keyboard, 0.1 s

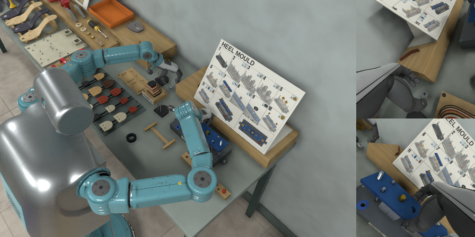R 91 1080 827, -1 100 0, 75 1 66, 52, tips 15 13 124, 24 80 126, 6 80 125. L -41 1120 1147, 0 100 0, -98 0 -19, 42, tips 15 -18 124, 24 -75 125, 7 -75 125. Base. Camera 1176, 0 78 63, 100 1 0

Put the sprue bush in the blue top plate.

R> x15 L> f6 x9
